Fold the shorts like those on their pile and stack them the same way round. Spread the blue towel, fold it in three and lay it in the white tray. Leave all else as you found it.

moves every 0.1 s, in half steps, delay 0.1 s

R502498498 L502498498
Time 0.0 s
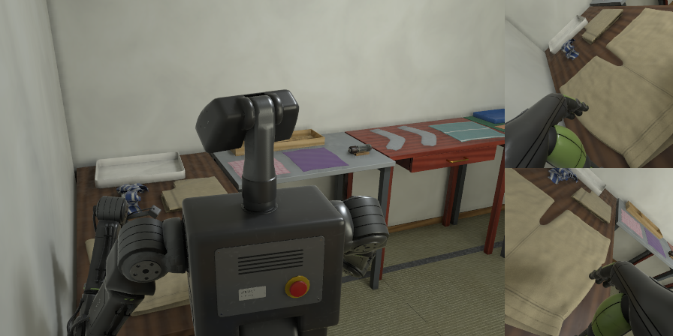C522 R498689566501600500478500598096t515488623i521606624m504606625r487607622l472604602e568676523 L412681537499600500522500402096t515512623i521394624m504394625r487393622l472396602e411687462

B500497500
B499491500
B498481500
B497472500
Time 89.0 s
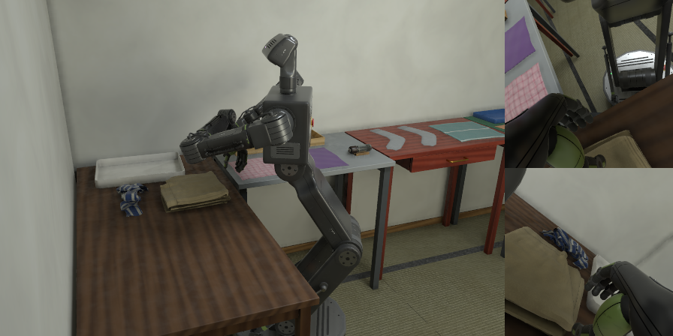C522 R460689768467594490410466472050t515514624i521579625m504580625r487580621l472582610e548616823 L478689722461590482418457462050t515486624i521421625m504420626r487420621l472418609e447645656

R497496495i500499500l500499500 L497498493505472497500
R491498494499498504500 L492496490507466497500
R485498491499498504500t500501500 L486496487507466497500
R482496489499498504500 L483496483507466497500
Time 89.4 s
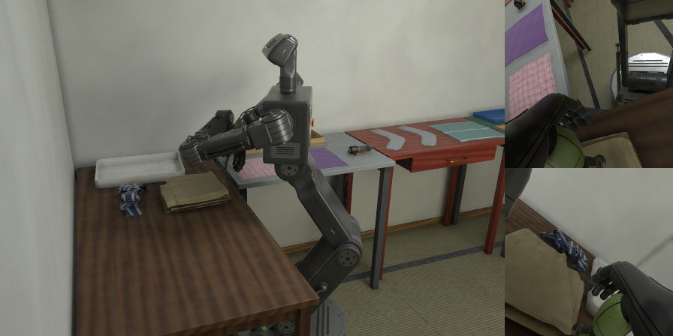C522 R459689767465593489412463471050t515514624i521579625m504580625r487580621l472581610e548617823 L476688720467592479426461445050t515486624i521421625m504420626r487420621l472418609e447646652

R478496488499500504500r500499500 L479496480507468497500m500501500
R472496485499498504500m500499500 L474496477507468497500
R470494485499498504500t500501500l500499500 L472496475507466497500
R466494484499498506500t500505500i500497500 L468496472507466497500t500499500
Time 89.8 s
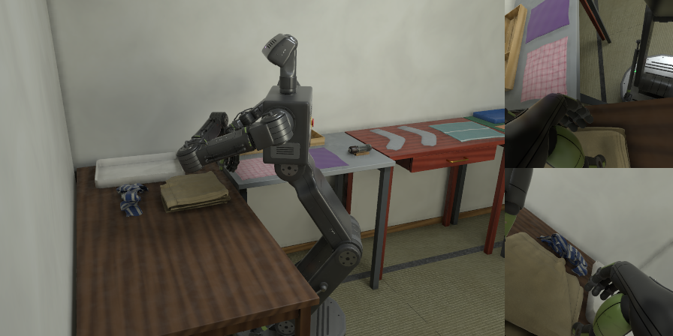C522 R453688765463592487413461470049t515515624i521579625m504579625r487579621l472581610e545623824 L471688716475594476441466427050t515486624i521421625m504421626r487420621l472418609e446648643

R464496484t500501500i500500501r500499500 L467494470505468497500
R461496481497498504500i500499500m500499500 L463494469504466499500
R461496481497498504500t500499500r500499500 L463496469506466499500i500501500r500501500l500501500
R459496481499498504500m500499500 L461496469507468497500
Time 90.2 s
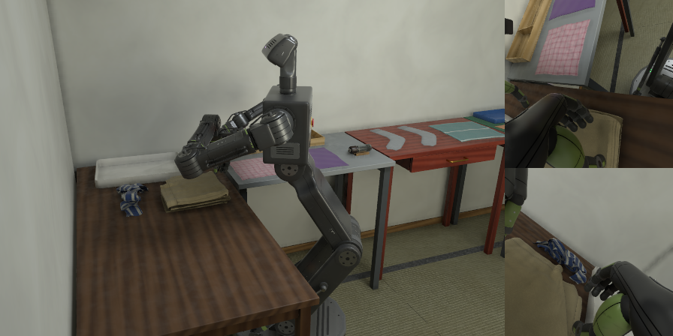C522 R445688761461591485415458469046t515516624i521577625m504578625r487579621l472580610e541632823 L464687710483595475461470413049t515485624i521421625m504421626r487420621l472418609e447649632

R459494479499500506500t500501500r500499500l500499500 L459494467507468497500
R457494478499500506500m500499500 L457494468507466497500
R457496478499498504500 L457496468505466497500
R459496479499498504500 L456496470505466497500
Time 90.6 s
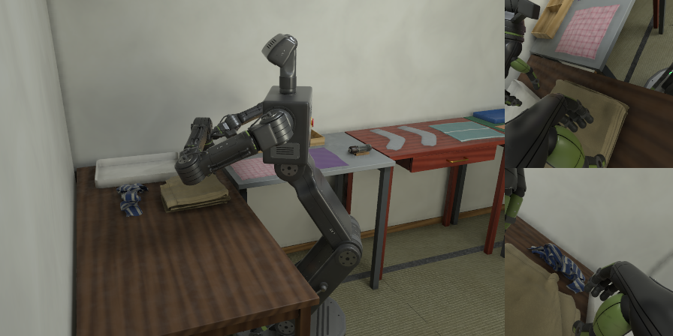C522 R435687757458589484416455469045t515517624i521577625m504577625r487578621l472580610e533641821 L455687703492597476484475404049t515485624i521422625m504421626r487421621l472419609e449650620

R459496481499498504500t500501500r500499500l500499500 L456496470507468497500
R461496481499498504500i500499500m500499500 L458496472506468499500
R461496479499498506500i500500501 L458496474506466499500t500499500i500501500m500501500r500501500l500501500
R465498480t500505500i500498500m500499500 L459496479507466497500
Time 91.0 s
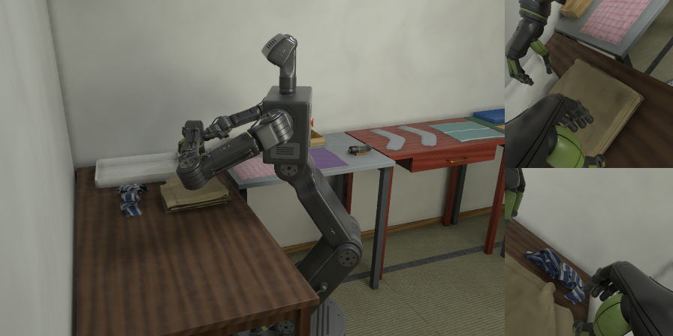C522 R426687753456588483418453468044t515518624i521577625m504576625r487577621l472579610e525647818 L446686698499598480507480402049t515485624i521422625m504421626r487421621l472419609e451650611

R467498482499500504500t500501500i500499500 L459498479507468497500
R466498484497500506500t500499500 L459500481504466501500
R467500482497498506500t500498500m500499500r500499500l501499500 L458504483503466505500t500499500i500501500m500501500
R465502480499498506500 L456506484503466507500
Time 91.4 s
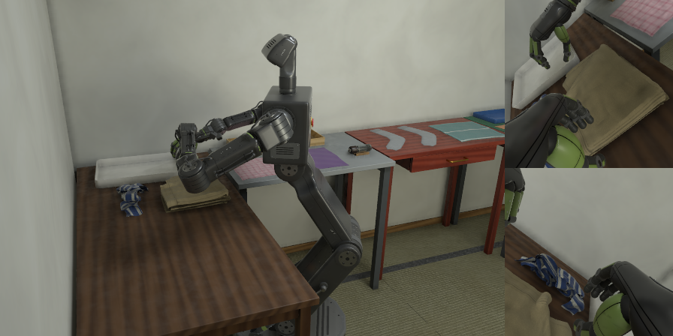C522 R418687749453586481420449468042t515519624i521576625m504576625r487577621l472579610e519652815 L436686694505599484532484407047t515485624i521422625m504422626r487422621l472420609e454650606

R463504477499498506500 L452510484503466507500
R462506475 L450514485505466507500
R462508475497500504500t500501500i500499500r500499500 L448518485505466507500r500501500l500501500
R462510475497500506500 L446520485503466507500
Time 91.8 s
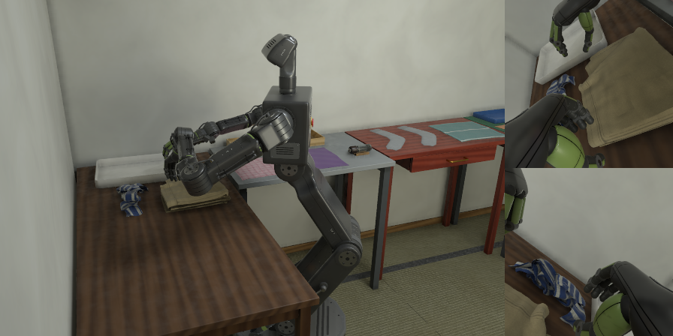C522 R409689744451585480422447468042t515518624i521576625m504575625r487576621l473578610e512657810 L425689691504599489555488418046t515484624i521423625m504423626r487422621l472420609e455652604

R462512475499498506500l500499500 L446522485503466507500
R460512473499498506500 L444524486503464507500
R460512475499500506500 L444524486505464507500
R462512475497500506500 L446526487505466507500e500510510
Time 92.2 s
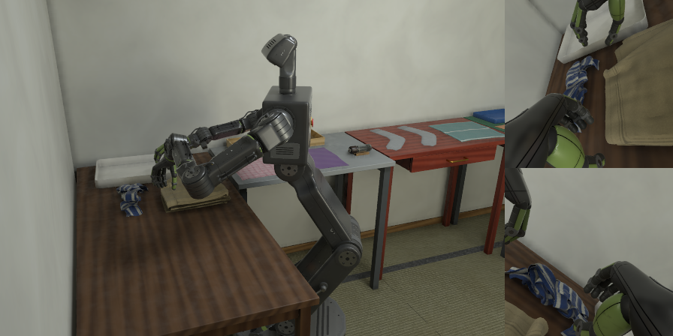C522 R400692739448582478424443468041t515519624i521575625m504575625r487575621l473577610e505662804 L413695688502600492576493435046t515484624i521423625m504423626r487422621l472420609e456655604

R464512475497500506500t500501500i500499500r500499500l500499500 L447526487503466507500t500499500
R466512476499498506500m500499500 L449524487503466507500
R467514478499498506500 L451524488503466507500
R469512478 L455524490505466507500
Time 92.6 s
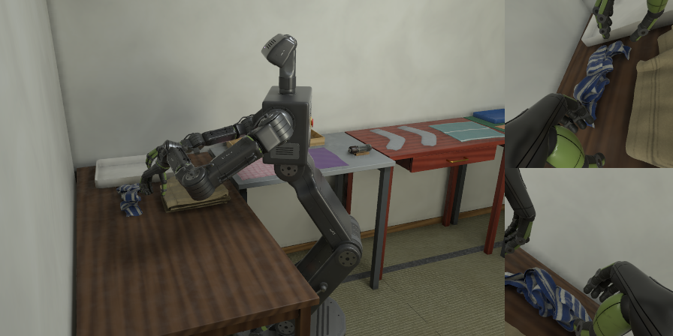C522 R391695733445580476427440468039t515520624i521574625m504574625r487575621l473576610e499666797 L401701685500600495590498457045t515483624i521423625m504423626r487422621l472420609e457657607

R473512479497500504500t500501500i500499500 L459524491505466507500t500499500i500501500m500501500r500501500l500501500
R477510482497500506500m500499500 L463520492503466507500
R478510484497498506500t500501500m500499500r500499500l500499500 L469518493503466507500
R482508487499498506500 L474514496503466507500
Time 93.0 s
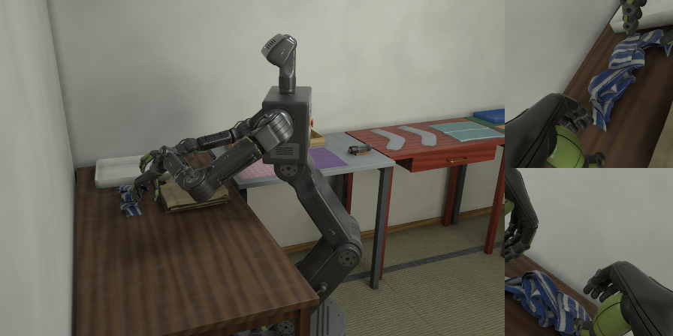C522 R385698729442578474429437469038t515520624i521573625m504573625r487574621l473576610e494669790 L391706683496600497598503481044t515482624i521424625m504424626r487423621l472421609e457661612

R487506492499500506500 L478512496503464507500
R493504493497500504500 L487508496503464507500
R497500495497498504500 L494504497503468507500
R498498498 L498500500501480504500
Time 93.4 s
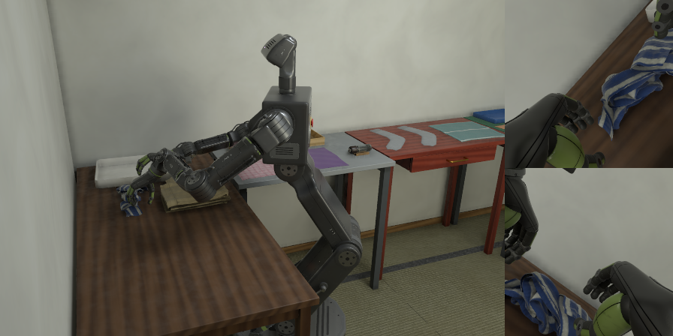C522 R382700727440575472431434469037t515521624i521573625m504573625r487574621l473575610e492671786 L387708682492600499599508507043t515482624i521424625m504424626r487423621l472421609e457664619

R500498500500500502500
L502498500500500500500
hold
hold
hold
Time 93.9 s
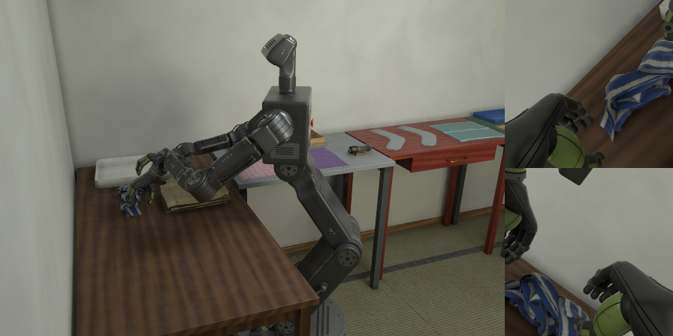C522 R382700727440575472432433469037t515521624i521573625m504573625r487574621l473575610e492672785 L387709683491600499599509513043t515482624i521424625m504424626r487423621l472421609e457665621

R504496501 L502496500
hold
L502496502
R502498500
hold
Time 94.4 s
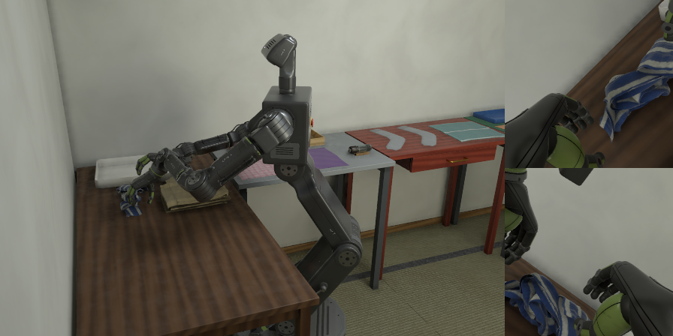C522 R382700727440575472432433469037t515521624i521573625m504573625r487574621l473575610e493672785 L387708683491600499599509513043t515482624i521424625m504424626r487423621l472421609e457665621

L502498498
R500498500 L502498498500496500500
R500502500502498500500 L502500500500488500500e495496515
R496508497500496500500t500499500i500501500m500501500r500501500l500501500 L499504504500482500500
R494514497500494500500 L495508505500480500500
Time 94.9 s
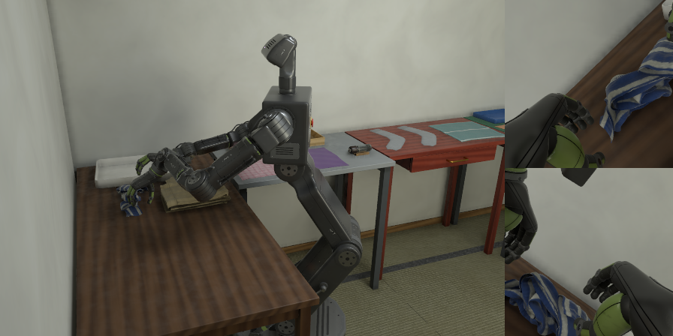C522 R382700727440575472432433468037t515521624i521573625m504573625r487574621l473575610e492671786 L387709683491600498598509517043t515482624i521424625m504424626r487423621l472421609e457665622

R491518494500494500500t500498500i500501500m500501500 L493512507500478500500
R489520496500496500500t500499500i500501500r500501500 L493514507500478500500
R489522494500496500500t500499500i500501500m500501500r500501500l500501500 L493514507500480500500i500501500m500501500r500501500l500501500
R487522492500496500500 L493516507500480500500
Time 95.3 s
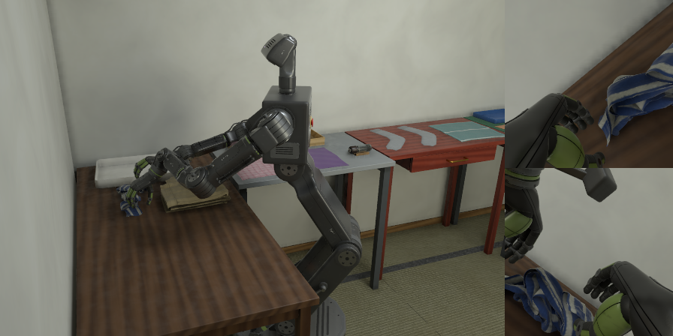C522 R379705727441575470433434466040t515519624i521574625m504574625r487575621l473576610e489669784 L385711684492600497594509532043t515482624i521424625m504424626r487423621l472421609e456666629

R487518494500496500500t500499500i500501500m500501500r500501500l500502500 L493514507500480502500
R487514494500494500500t500499500m500501500 L495514503500480502500
R489510496 L496512501500484500500
R489504494500498502500 L498512500500490500500
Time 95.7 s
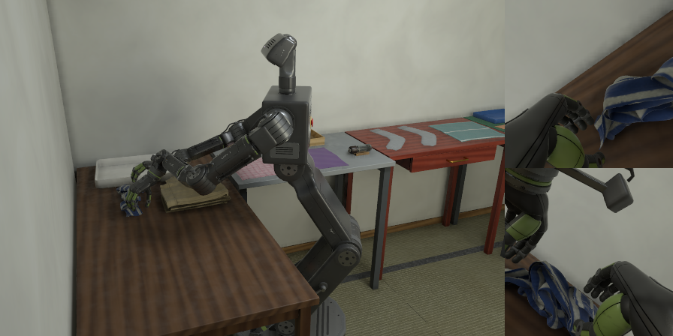C522 R376709726442575467435434464042t515519624i521575625m504575625r487576621l472578610e485668780 L383715686492600496588509546042t515482624i521425625m504425625r487424621l472422609e456666637

R487502492500498502500 L498512500
R486502489 L498514498500498500500
R486502487500498500500 L498512498500498500500
R488504490500498500500 L498512500500498500500
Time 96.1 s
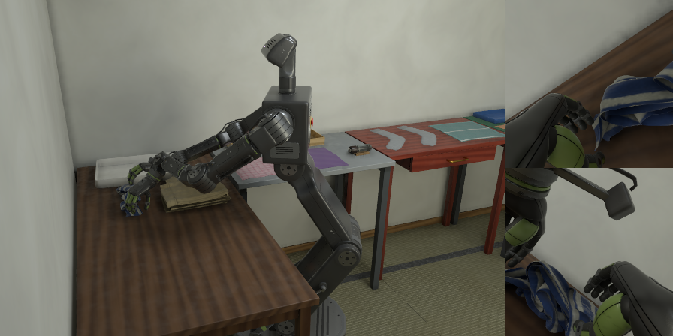C522 R373711724442574466436433463042t515518624i521575625m504576625r487576621l472578610e481666776 L382718686492600496586509550042t515482624i521425625m504425625r487424621l472422609e456667640

R487502492500498502500 L498510500500496500500
R489502492 L498508500
R493498493500498502500 L498506498500498500500
R497498495 L500504498500498500500
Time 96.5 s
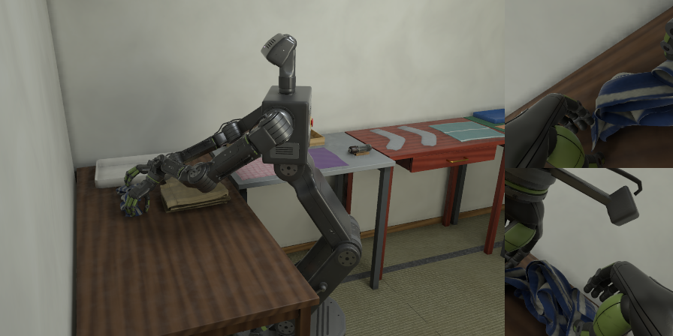C522 R369712722442574465437432462042t515518624i521575625m504576625r487576621l472578610e478665772 L381721686493600495585509552042t515482624i521425625m504425625r487424621l472422609e456667643

R499498496 Lt500499500
L502502498500498500500
hold
hold
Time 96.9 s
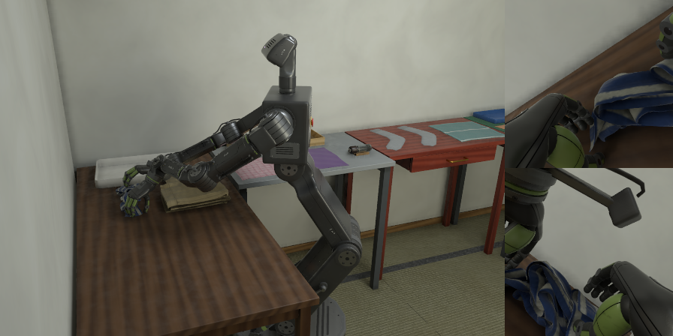C522 R369712722442573465438432462042t515518624i521575625m504576625r487576621l472578610e477665770 L381722686493600496584508553043t515483624i521425625m504425625r487424621l472422609e456666644

Lt501498500
Rt500504500i500498500m500499500r500494500l500494500 Lt501497500i500502500m500501500r500507500l500507500
Rt501509499i500495500m500498500 L502502498500498500500t501490499i500505499m500503499
Rt500504500i500498500m500499500l500495499 L503502496500494500500t502483497i500509499m500505499
Rt501512497i500493498m500496499r500497500l500497500 L501502496500494500500t503474493i499513497m500508498r500503500l500502500
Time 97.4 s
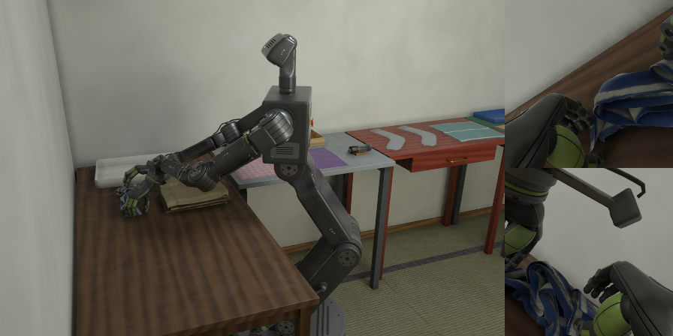C522 R369712722442573465437432462037t515522624i521573625m504575625r487571621l472574610e477665770 L381722686493600496584508554039t514480624i521427625m504426625r487429621l472428609e456666644

Rt500501500i500497500m500495500r500499500l500499500 L501498496500494500500i499511498m500507499r500503500l500503500
R502496500 L502496498500494500500t501483494i500511497m500508498r500505500l500505500
Rt499498502i500498501m500496501r500498500l500498500 Li500508498m500507499r500505500l500505500
Rt500501500i500499500m500499500r500496500l500496500 L502496498500496500500t500495499i500506499r500505500l500505500
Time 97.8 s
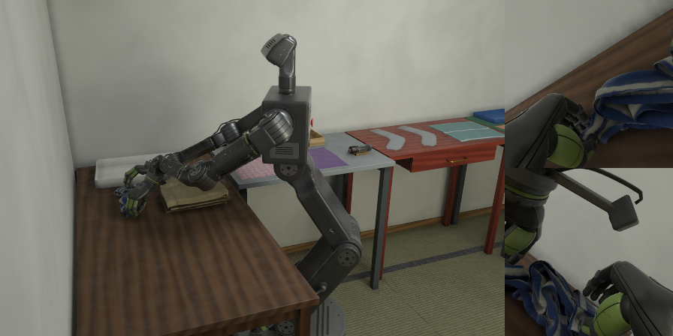C522 R368712722442573465437432462027t515527624i521569625m504570625r487569621l472571609e477665770 L381722686494600496581508558002t517455618i520441623m504435623r487434621l472432609e456666645

Rt501510498i500495499m500497499r500495500l500495500 L502496498500494500500t500493498i500508498m500504500r500504500l501505500
R502496498t500504499i500498499r500495500l500495500 L502496500502494500500t500495499i500507498r500504500
Rt500509498i500494499m500497499 L500496498502496498500t500491497i500510497m500504500r500504500l500504500
Rt499500502i500498501m500496501 L501496496500496498500t500493497
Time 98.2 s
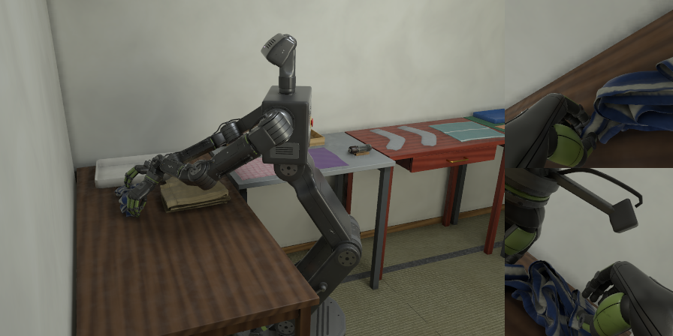C522 R368712722442573465437432462018t516532623i521565625m504567625r487564621l472566609e477665770 L381722686494600496579507561000t517454619i521440624m504441623r487440621l473438609e456666647

Rt499499501i500498501r500497500l500497500 L502496498500494500500t501489495i499513496m500504499r500503500l500503500
Rt500500502i500497501m500496501 L502496498500494500500
Rt500504500i500495500m500495500r500496500l500496500 L502496498500494500500t501487494i499514495m500503499r500502500l500502500
R502496500t500504500i500495500m500494500 Lt501486494r500502500l500502500
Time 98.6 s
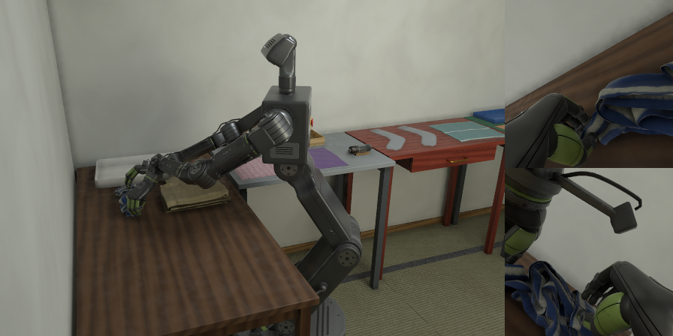C522 R368712722442573465437432462014t515533624i521562626m504563626r487560621l472562609e477664770 L380722685495600496577506564000t517454619i521441624m504445623r487444622l472441609e456665648

Rt500506500i500494500m500494500r500495500l500494500 L502498498502496498500t501485494i499515495m500503500
Ri500494500m500494500r500495500l500494500 L500498498502494498500t501485493
Rt500505500i500494500m500494500r500495500l501494500 Lt501485493i499517494m500504499r500502500l500502500
Rt500506500i500494499m500494500r500495500l501494500 Lt501484492m501504499
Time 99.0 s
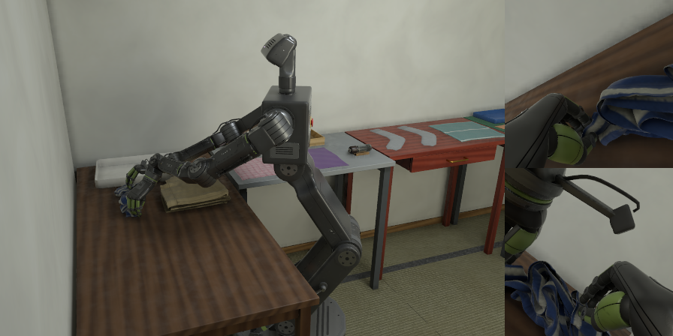C522 R368712722442573465437432462001t515539625i521555626m504555626r487555622l472556610e476664770 L380722685496600497574505567000t517453620i520441625m504446623r487445622l472443609e456664649

Rt500506499i500493498m500494499r500495500l500494500 Lt502483492i500517494r500502500l500502500
Rt500506499m500495499r500495500 Li500518494m500504499
Rt501512495i499492497m500497498 Li499518493m500504498r500501500l500501500
Rt503523490i498487495m501495497 Lt501481491i498518493m500505498r500502500l500502500
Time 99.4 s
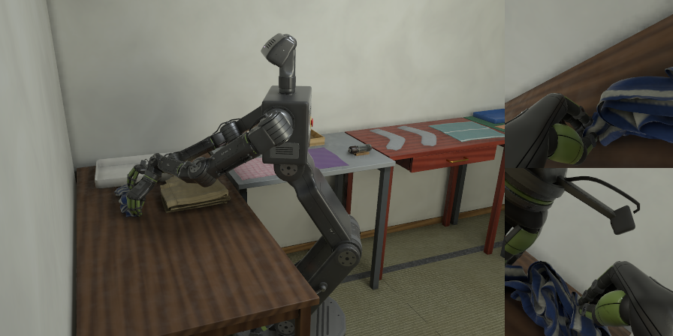C522 R368712722442573465437432462000t515542625i521551626m504549626r487549622l472549610e476664770 L380722685496600497574505567000t517454621i522441626m504447624r487448622l472446609e456664650

Rt504531484i498482492m501492495 Li498518493
hold
Rt505528486 Lm500505498r500501500
Lt501481490i498519492l500501500
R503496496501500496500t505524488i499483492m501494496r500501500l500501500
R501494496503502492500t503512495i500492497m501499499r500504500l500504500
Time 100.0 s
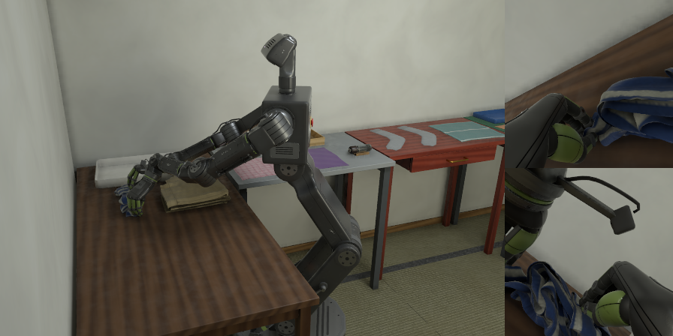C522 R368712722442573465437432462000t513546624i520551626m503548625r487547622l472548610e476664770 L380722685496600497574505567000t517454621i522442626m504448624r487450622l472448609e456664650

R498492498508504489500t502495499i500501498m500506500r500510500l500509500
R499492496508504489500t501489501i500508500m500509500r501507499l500509500
R499492496506504489500t501488501i500509500m500510501r500510500l500510500
R497492495506504487500i500507500l500506500
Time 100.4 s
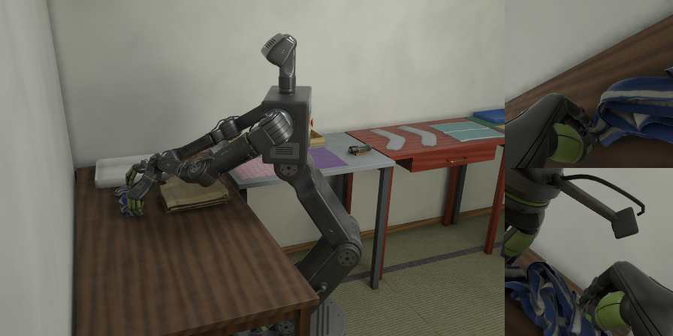C522 R368711721446579469432438460000t514541623i521554625m503554625r487555621l472556609e475661772 L380722685496600497574505567000t517454621i522442626m504448624r487450622l472448609e456664650

R495490495506504487500t500494500i500505500m501506500r500507501l501507500
R497490493506504487500
R499492494508506487500t500495500i500504500m500505500r500504500l500505500
R499494496508506489500r500503500
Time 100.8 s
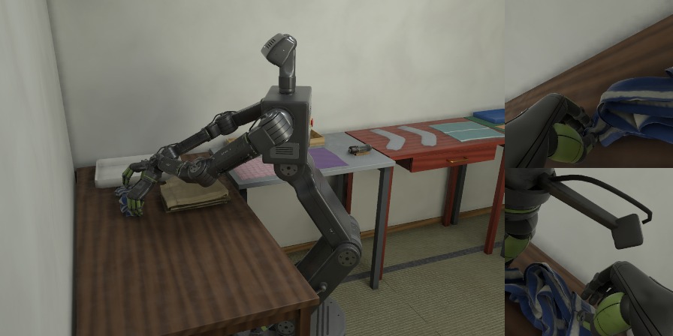C522 R367710721454585474425447460016t515531624i521562626m504562625r488563622l473565610e470653772 L380722685496600497574505567000t517454621i522442626m504448624r487450622l472448609e456664650

R499498496506504489500
R499500496506502487500t500499500
R501506496506500487500i500501500
R500510498506500487500
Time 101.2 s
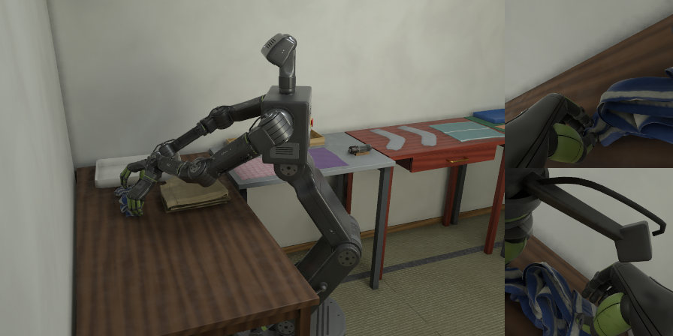C522 R366710720461590480420456460022t515528624i521565625m504566626r488566622l472568610e466645769 L380722685496600497574505567000t517454621i522442626m504448624r487450622l472448609e456664650

R502514498506502487500t500499500r500501500l500501500
R500510498506502489500
R502510498506500489500
R500506498508500487500
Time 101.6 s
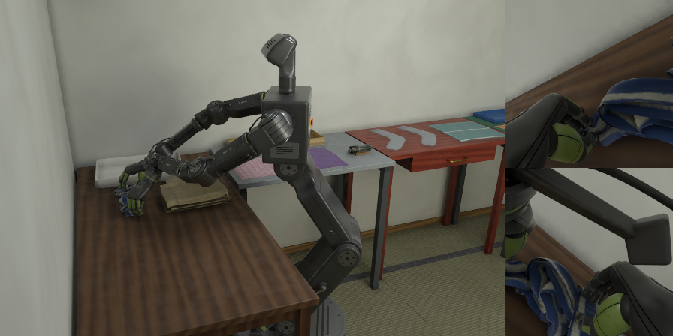C522 R366714720469594484415465459023t515527624i521566625m504566626r488567622l472569610e462638760 L380722685496600497574505567000t517454621i522442626m504448624r487450622l472448609e456664650

R502500498506502491500
hold
R506500503502500498500
R506500503
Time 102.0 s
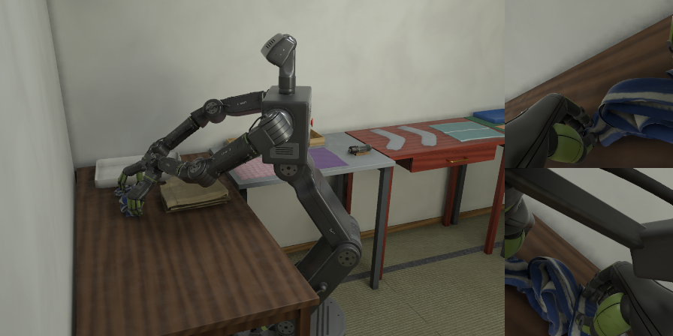C522 R365714720475596488413472459024t515527624i521566625m504566626r488567622l472569610e460634753 L380722685496600497574505567000t517454621i522442626m504448624r487450622l472448609e456664650

L502498498
hold
hold
hold
R508498501
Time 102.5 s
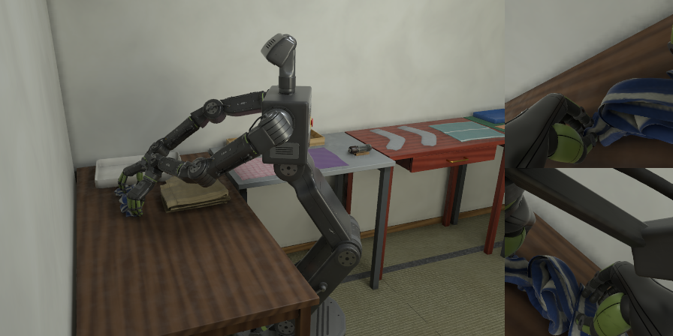C522 R365715720475596488413473458024t515527624i521566625m504566626r488567622l472569610e460634752 L380722685496600497574505567000t517454621i522442626m504448624r487450622l472448609e456664650

hold
hold
hold
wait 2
R506498499500500502500t500501500m500499500r500496500l500496500
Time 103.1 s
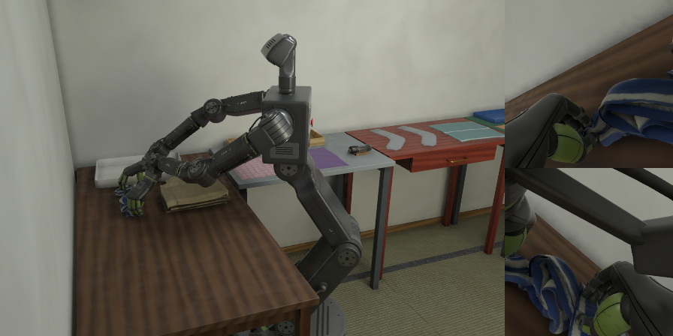C522 R366715721475596488413473458024t515527624i521566625m504566626r488567622l472569610e460634753 L380722685496600497574505567000t517454621i522442626m504448624r487450622l472448609e456664650

R508498501497500504500
R510498504497500504500t501509498i500495499m500497499r500494500l500494500
R508496503497500504500t502518495i499490497m500495498
R508496501497500506500t503526490i499486495m501493497r500497500
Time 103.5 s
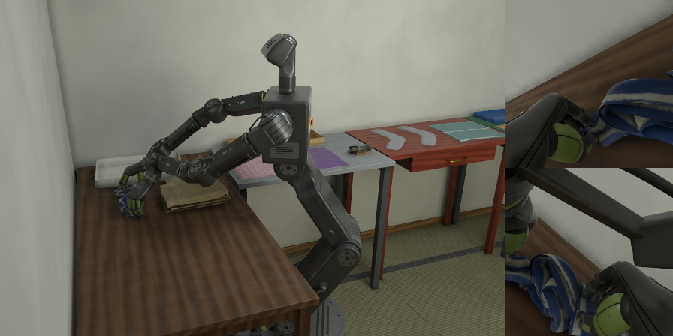C522 R366715721473596487414470458016t515533623i521563625m504564625r488561622l472563610e460635756 L380722685496600497574505567000t517454621i522442626m504448624r487450622l472448609e456664650

Rt502521491i499489496m501493498r500498500l501498500
R508498501499500504500i500492498r500498500l501498500
R506496501499500506500t502512495i500491498m500497500r500498500l500498500
R508498501497500506500t502512495i500489497m500497499r500497500l500497500
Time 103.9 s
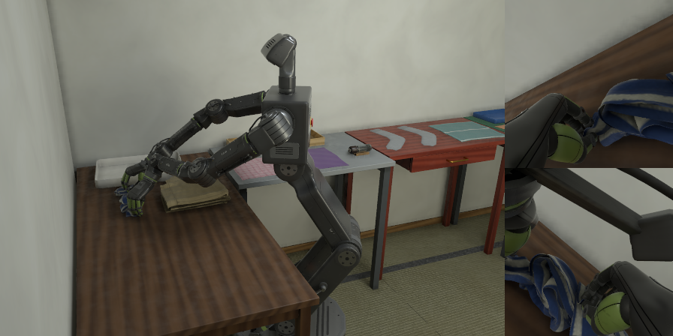C522 R367715721470594486415467459000t516547619i521557623m505557623r488559622l473561610e461637761 L380722685496600497574505567000t517454621i522442626m504448624r487450622l472448609e456664649

R508498501497500504500t502513495i499489496m500495499r500497500l500497500
R508496501497500504500i499488496r500497500l500497500
R508496501497500504500t503513494m500495498r500497500l500497500
R506498501499500504500t503514493i499487495m500494498
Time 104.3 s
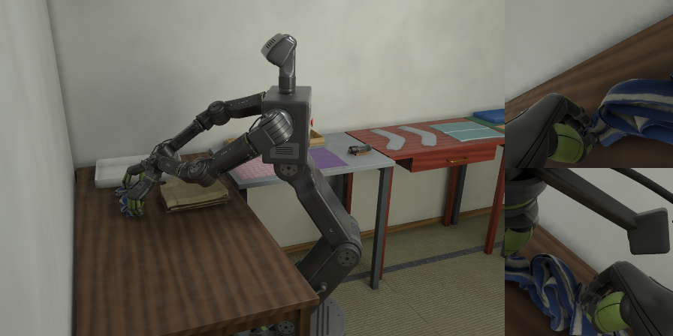C522 R368714721467593484416464460000t515548619i521557624m505556624r488555622l472557610e463640765 L380722685496600497574505567000t517454621i522442626m504448624r487450622l472448609e456664649

R506498501499500506500i499487495r500498500l500498500
R508498499497500506500i499487495
Rt503515493i499486495m500494498
R504498501500500502500r500499500l500499500
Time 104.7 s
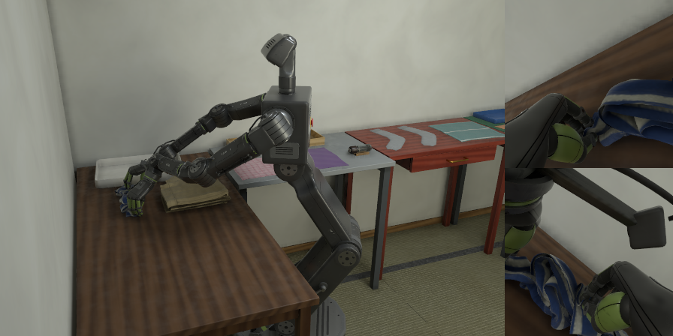C522 R368714722464592483417460460000t515548620i522555624m504555624r488553622l472555610e465644768 L380722685496600497574505567000t517454621i522442626m504448624r487450622l472448609e456664650

R502498498500500502500t503516493
Ri498487494m501493497r500498500l500498500
R504496499t503516492
Rt503516492i498486494
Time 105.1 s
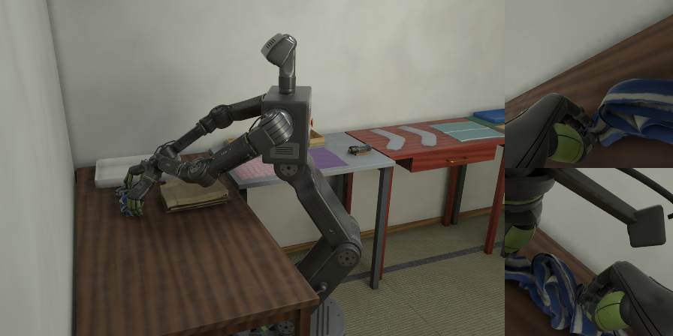C522 R368715722464591483418460460000t515549620i522555625m504555625r488551622l472553610e466645769 L380722685496600497574505567000t517454621i522442626m504448624r487450622l472448609e456664650

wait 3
Rt503517491
R500498498
hold
R502496498
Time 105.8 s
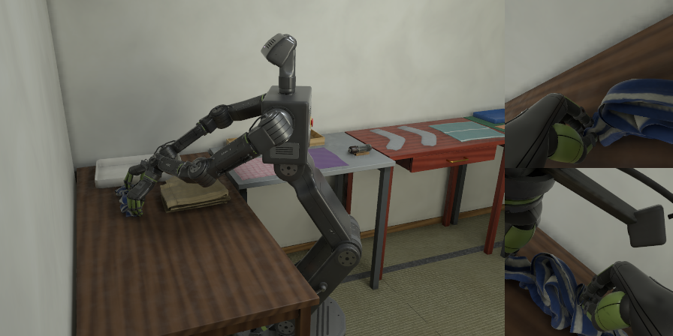C522 R368715722464592483417460460000t515549620i522554625m505555625r488551622l472552610e466645769 L380722685496600497574505567000t517454621i522442626m504448624r487450622l472448609e456664650

hold
hold
R502494498500500502500 L502494498498500502500
R502490498499500504500 L504492499497502504500
R504484499497502504500 L505486497497504506500
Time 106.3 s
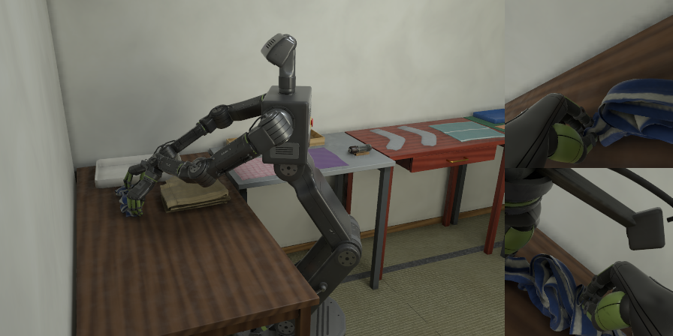C522 R368714721463591482418459460000t515549620i522554625m505555625r488551622l472552610e466645769 L380721685495600496574506567000t517453621i522442626m504448624r487450622l472448609e456664650

R502478500497502504500 L503480494495504505500
R502472500499500506500 L503474494495504503500
R500468498499500506500 L503472494497504504500e491492484
R500466498497502504500 L503470492497504504500
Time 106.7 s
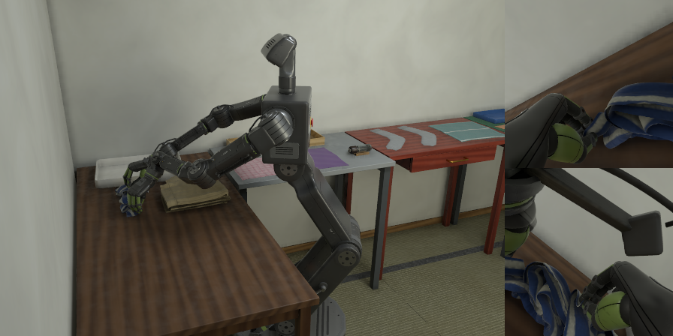C522 R368709721460590481419455462000t515549620i522554625m505555625r488551622l472552610e467646772 L381717684492599493576511564000t517453621i522442626m504448624r487450622l472448609e456665647

R501460496497500504500 L504468490497504504500
R503460496497500504500 L504466490497504504500
R502462498499502506500 L506466491497504506500
R502462498 L506466491495504505500
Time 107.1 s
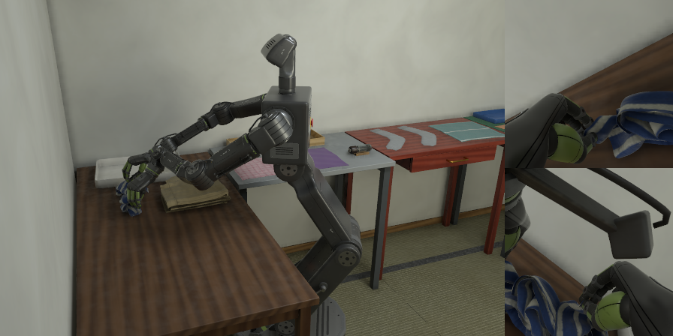C522 R367701721457588480420453463000t515549620i522554625m505555625r488551622l472552610e468643775 L381711683489599491577514562000t517453621i522442626m504448624r487450622l472448609e454664642

R502466498497500504500 L506466489495504503500
R502464498497500504500 L506466487497504506500
R504468499497502504500r500499500 L507466483497504506500
R503466496499502504500e501486506 L510466479495506505500
